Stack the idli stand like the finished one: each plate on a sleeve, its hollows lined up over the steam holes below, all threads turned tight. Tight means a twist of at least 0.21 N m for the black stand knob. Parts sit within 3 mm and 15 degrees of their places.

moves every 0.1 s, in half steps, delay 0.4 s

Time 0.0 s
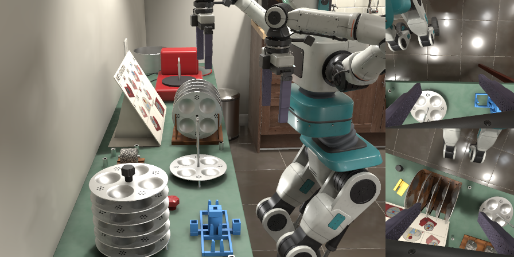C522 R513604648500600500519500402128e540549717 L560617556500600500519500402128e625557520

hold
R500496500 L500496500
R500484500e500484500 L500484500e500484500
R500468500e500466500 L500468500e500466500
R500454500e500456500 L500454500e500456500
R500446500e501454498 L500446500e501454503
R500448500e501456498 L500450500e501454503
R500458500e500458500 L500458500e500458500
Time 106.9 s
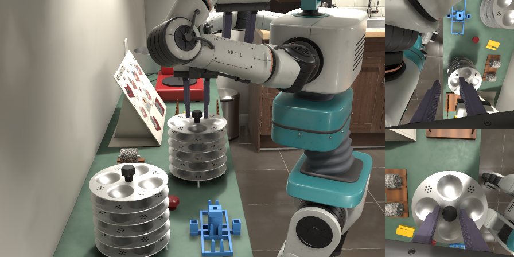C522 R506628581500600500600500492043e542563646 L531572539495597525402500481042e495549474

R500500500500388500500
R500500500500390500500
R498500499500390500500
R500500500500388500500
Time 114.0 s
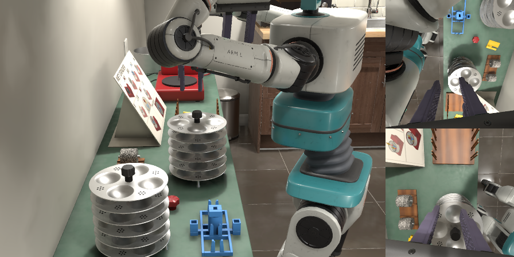C522 R502614603500600500599500486045e550558659 L531572539495597525402500481042e495549474

hold
hold
hold
hold
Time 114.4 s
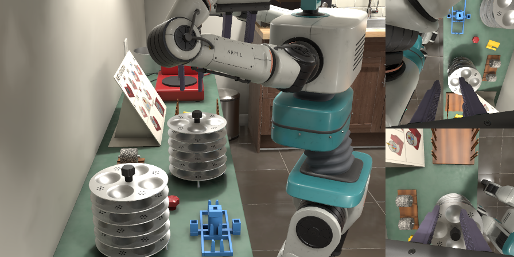C522 R502614603500600500599500486045e550558659 L531572539495597525402500481042e495549474

done
